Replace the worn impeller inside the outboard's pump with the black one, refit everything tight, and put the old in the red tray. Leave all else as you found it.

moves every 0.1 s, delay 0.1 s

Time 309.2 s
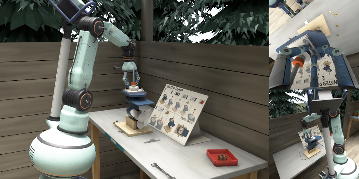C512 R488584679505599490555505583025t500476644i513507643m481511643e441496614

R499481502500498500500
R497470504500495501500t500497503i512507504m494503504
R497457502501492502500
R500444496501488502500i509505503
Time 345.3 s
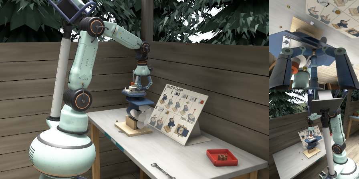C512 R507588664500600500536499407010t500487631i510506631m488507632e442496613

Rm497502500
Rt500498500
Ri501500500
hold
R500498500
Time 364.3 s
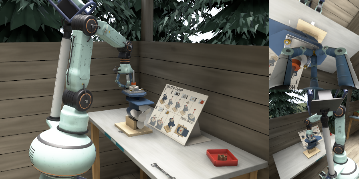C512 R481587672501600500464500593008t500488631i511506631m490506631e434494605

R500505500
R500504500
hold
hold
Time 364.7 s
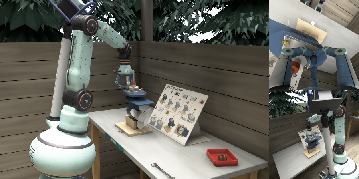C512 R481588673501600500464500593008t500488631i511506631m490506632e435494605

Rt500503498i494497496m505497496
Rt500501500i498499499m502499499
Rt500499500i501500500m499500500
Rt500497500i503502500m497502500
Rt500495500i505502500m496502500
Ri504502500
Ri502501500
hold
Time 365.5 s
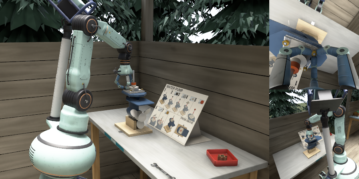C512 R481588672501600500464500593017t500484632i515508632m486508632e435494605

hold
R500498500
R500496500
hold
Rt500499500i501501500m499501500
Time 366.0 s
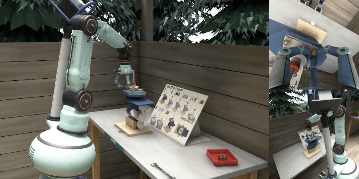C512 R481587672501600500464500593018t500483632i515509632m485508632e434494605

Rt500498501i501501501
Rm499501501
R500499500
R500492500
R499485499500499500500
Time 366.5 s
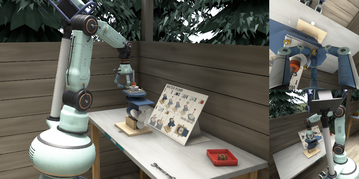C512 R481587672501600500464500593021t500481632i516510632m484509633e434494605

R495481494500491500500
R490481489500481501500
R485482488499470501500
R482486491499461500500
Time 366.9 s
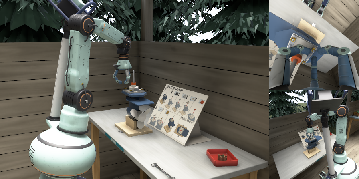C512 R478578669500600500446500584022t500481632i516510632m484509633e431494600

R483491497500455500500
R487497502500454501500
R493502508499455501500
R498505512499456500500
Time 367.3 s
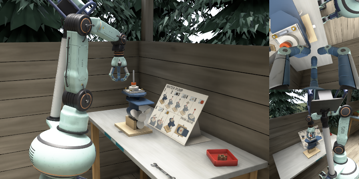C512 R472575668500600500405500532022t500481632i516510632m484509633e429494594

R507506515500458500500
R515506516500462501500
R517505513500473501500
R515503509500484500500
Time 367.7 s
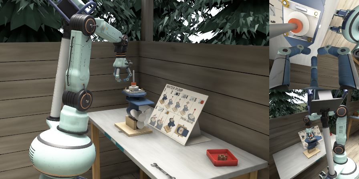C512 R476578675499600499404499471022t500481632i516510632m484509633e434494603

R509501504500492499500
hold
R500500500
hold
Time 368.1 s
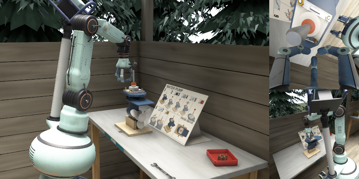C512 R479578677500600499407500464022t500481632i516510632m484509633e435494605

Ri501500500m499500500
Rt500492506i507504506m493504506
Rt500475515i524513515m477514515
Rt500453515i539522515m461523515
Rt500452508i545526507m455526507
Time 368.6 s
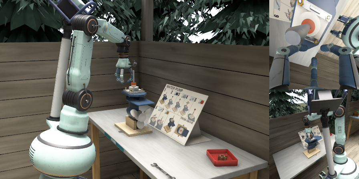C512 R479578677500600499407500464054t500465644i530517644m470518644e435494604

Rt500464499i530518500m469517500
Rt500481497i518511497m482510497
hold
hold
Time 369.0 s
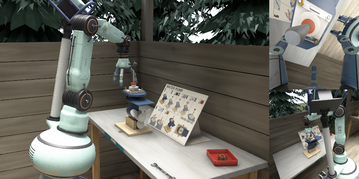C512 R479578677500600499407500464142t500420647i569540647m431540647e435494604

hold
R500500500500499500500t500506501i495497500m505498500
R501500499t500513500i490494500m510494500
R501500499500498499500i490494500m509495500
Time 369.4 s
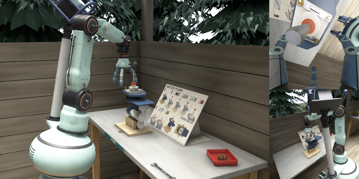C512 R479578676500600499407500463135t500425647i565538647m435538647e435494604

R501500499500497499500t500509499i491494499m509495499
R501500499499496499500t500506500i491494500m509495500
R501500498499495498500t500505500i490494500m509495500
R501500499499495498500t500505500i489494500m510494500
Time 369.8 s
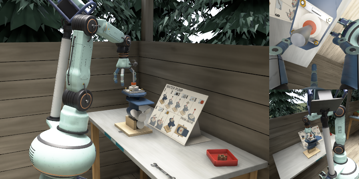C512 R479578676502600499409501459112t500434647i555531647m445532647e435494604

R501500498499494498500t500506500i490494500m509494500
R501501498499493498500t500507500i490494500m509494500
R500501498499493497500t500508500i489494500m510494500
R500501499499492497500t500509500i489494500m510495500
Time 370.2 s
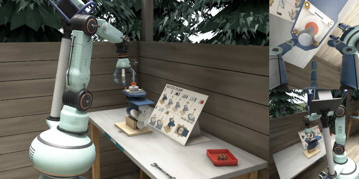C512 R480579675505600498413504450089t500442647i543524647m456525647e434494603

R501500499498492497500t500509500i489494500m510494500
R501500498498492497500t500509500i489494500m511494500
R501501498498492497500t500511500i489494500m511494500
R501501499498492498500t500512500i489494500m511494500
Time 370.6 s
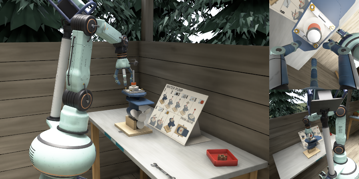C512 R480579674510599496420506440062t500454647i529517647m468518647e434494602

R500502499498492498500t500512500i489494500m511494500
R500502498498492497500t500513500i491495500m512493500
R500501498498492497500t500513500i495497500m506497500
R500501499498493498500t500513500i497498500m505497500
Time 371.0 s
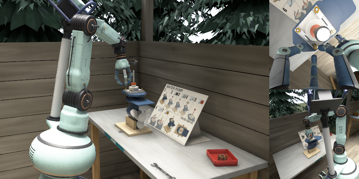C512 R481579674515599495429507430033t500469647i518510647m481511647e434494602

R501502499498494498500t500502499i497498499m504498499
R501502499498495498500t500504498i492496497m508495497
R500502499498496498500t500503499i498499499m503498499
R500502499499497499500t500508498i494497497m506496497
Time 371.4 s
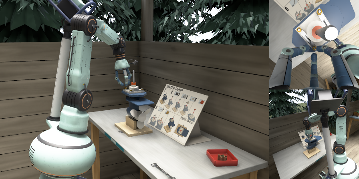C512 R481580673519598493435507424018t500477646i512507645m487507646e434494601

R500503499500497500500t500510497i492495495m509495495
R500503499t500502501i504502501m496502501
R500502500t500498501i502501501m498502501
R501502500t500497503i507504504m492505504
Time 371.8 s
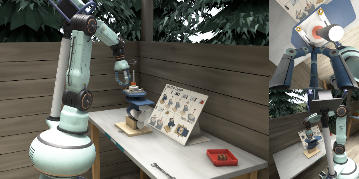C512 R481581673519598493438507422012t500484645i511507644m489506645e434494601

R501503500
R500503500
R500503500
R500503500
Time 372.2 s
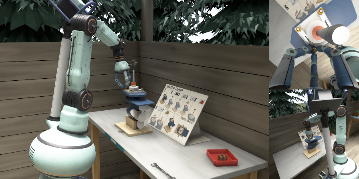C512 R481582673519598493438507422019t500483647i515508647m485509647e434494602

R500503500
R500503500
R500503500
R501503500
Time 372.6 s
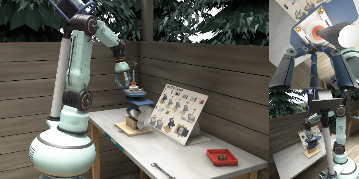C512 R481584673519598493438507422019t500483647i515509647m485509647e434494602

R501503500
R500503500
R500502500
R500501500
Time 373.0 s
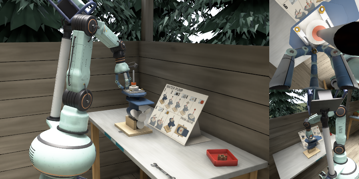C512 R481585673519598493438507422019t500483647i515509647m485509647e435494602

hold
hold
Rm499500500
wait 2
Rt500506499i496497500m504498500
R500501500
Rt500506500i495497500m504498500
Rt500504500i499500500m505498500
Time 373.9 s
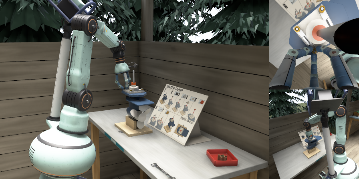C512 R481585673519598493438507422013t500487646i513507647m486508647e435494602

Rt500499500m505497500
Rt500503499i496498498m503498499
Rt500507496i490494495m508495495
Rt500512494i485492492m512493492
R501502499502512499500t500512494i484491491m515492491
R501501499506534498500
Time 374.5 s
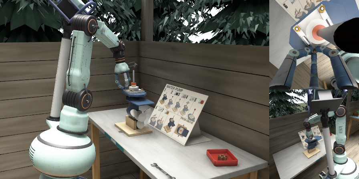C512 R481585673519598494438507422010t500489646i511506647m487507647e435494602

R501501500509548499500m515491491
R502501500510553502500i486493492m514489491
R501501500510553503500m511488492
R501501500509553500500
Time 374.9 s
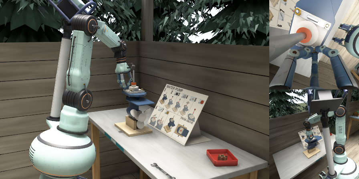C512 R481585673514599494404512475008t500489646i511505647m490508646e435494603

R500501500507555498500
R500501500506555498500
R501501500507555498500i485494492m510491494
R501501501507555497500
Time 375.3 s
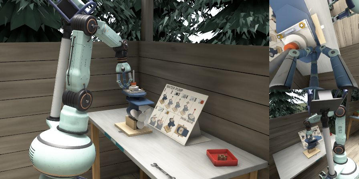C512 R481585673511599495417512554008t500489647i511505646m490506646e434494603

R500502501506554497500
R501502501506553497500
R501502501506553498500
R501502501507554498500
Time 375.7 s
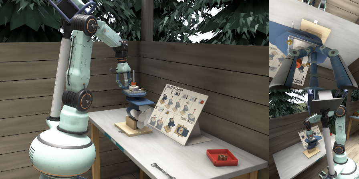C512 R481585673512599496484506599008t500489647i511505646m489505646e434494603

R501502501507555497500
R501501500506555497500
R501501500506554497500i487493493m510493494
R501502500506555497500
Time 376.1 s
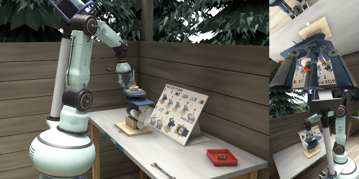C512 R481585673511599496561497579007t500488647i510506646m490505646e434494603

R501503500507555498500i487492492m507495496
R501503500507555498500m505497498
R501503500506554497500
R501503500506554497500t501513493i489492493
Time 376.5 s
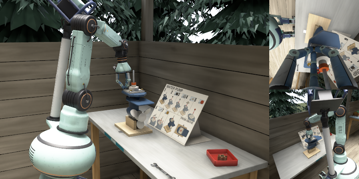C512 R481584673511599496599489508005t500489647i510505646m492503644e434494603

R501504500506553498500t501512494i494493497
R502504500506554498500i493492496m506497497
R502504500506554497500
R501505500506554497500t500505498i491495494m509497495
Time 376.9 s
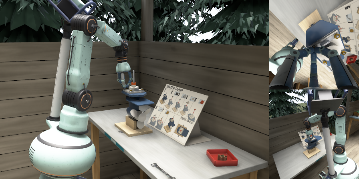C512 R481584673511599496572489432000t500494644i507503645m491503645e434494603

R501505500507555497500
R501505500506554497500t500506497i489495493m510496494
R501505500504541498500
R501505500502519499500
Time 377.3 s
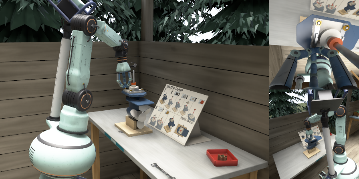C512 R481584673511599496498496400000t500494644i507504645m491503644e434494603

hold
R501505500500501500500
hold
hold
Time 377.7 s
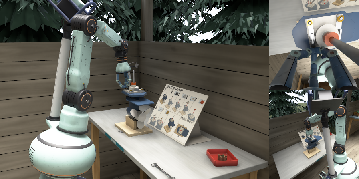C512 R481584673511599496480498402000t500494644i507504645m491504644e434494603

R501503500t500504497i491495494m509497495
R501501500499495499500t500498500i498499498m503500499
R499499501495477497500t500491502i506504501m497504502
R498498501490457495500t500489503i508505502m494505503
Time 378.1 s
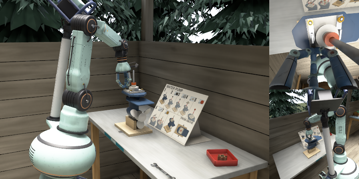C512 R481584673514599495494496400002t500492644i507504644m490504644e434494603

R499498501489447497500t500489502i509505502m493506502
R500499500489445502500t500495501i505503501m496503501
R500500499489445504500t500499500
R500500500489445504500
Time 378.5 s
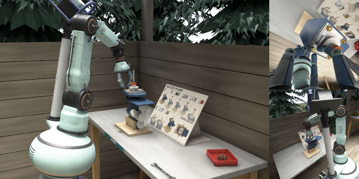C512 R481583673519598493560482422020t500482647i515509646m485509646e435494602

R500500500489445504500
R500500500489445505500
R500500500489445505500
R500500500489445504500
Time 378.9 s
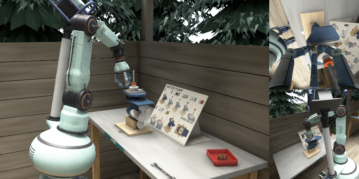C512 R481583673519598493598480495020t500482647i516509647m485509646e434494602

R500500500489445504500
R500500500489446504500
R500500500489446504500
R500500500489445504500
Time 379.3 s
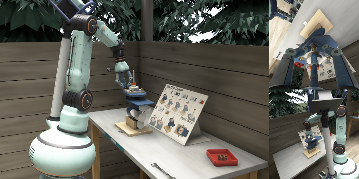C512 R481583673520598493569491572020t500482647i516509647m485509646e434494602

R500500500489446504500
R500500500489446504500
R500500500489446504500
R500500500488445504500
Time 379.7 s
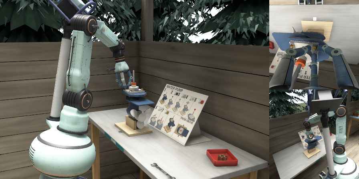C512 R481583673520598493494508600020t500482647i516509647m485509646e434494602

R500500500488445504500
R500500501489446505500
R500500500489446505500
R500501500489445504500
